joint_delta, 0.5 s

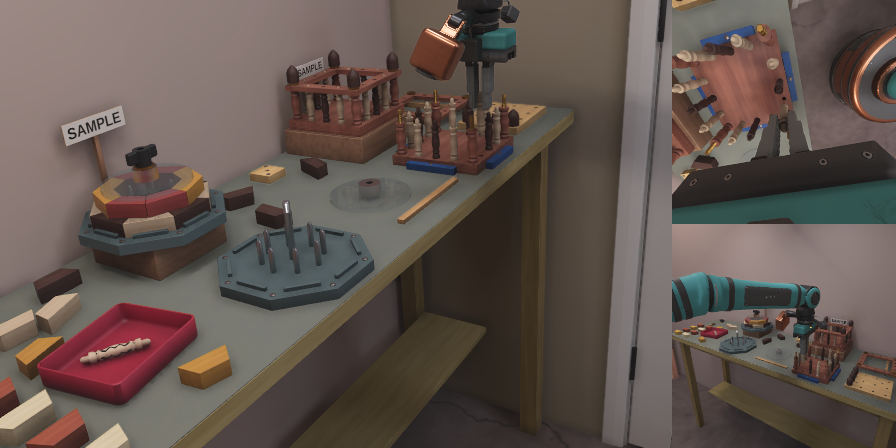R joints 0 4 93 0 82 -107, 700 -1 978, 0 0 -100, -96 -29 0, 12. Camera -127 950 1324, 73 -55 -41, -63 -77 -9

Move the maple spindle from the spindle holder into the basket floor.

R499502534500464501488
